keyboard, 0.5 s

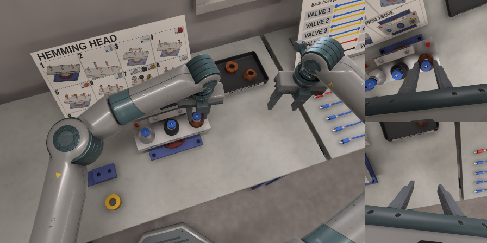R 323 775 373, 0 100 0, 100 0 -3, 66. L 52 811 353, 0 100 0, 99 0 13, 38. Base. Camera 959, 0 93 38, 100 0 0

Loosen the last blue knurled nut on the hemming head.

L> e57
